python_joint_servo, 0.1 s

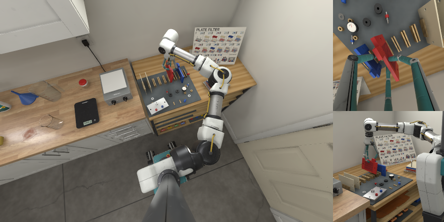R joints 103 41 -94 81 94 -92 10, 698 -294 146, 5 -2 -100, 88 48 4, 30, tips 0 -28 200, 3 3 196, -28 15 200. Torso joints 334. Base. Camera 74 -28 973, 33 -13 -93, -36 -93 0
arm.servo_j([1.790, 0.722, -1.644, 1.408, 1.638, -1.600, 0.181])
arm.gripper.move(0.030)
arm.move_thumb(0.000, -0.028, 0.200)
arm.move_index(0.003, 0.003, 0.196)
arm.move_middle(-0.028, 0.015, 0.200)
torso.move(0.334)
base.move(0.000, 0.000, 0.000)

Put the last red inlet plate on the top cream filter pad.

arm.servo_j([1.890, 0.811, -1.616, 1.531, 1.639, -1.614, 0.250])
arm.gripper.move(0.038)
arm.move_thumb(0.000, -0.030, 0.199)
arm.move_index(-0.017, -0.010, 0.185)
arm.move_middle(-0.021, 0.014, 0.199)
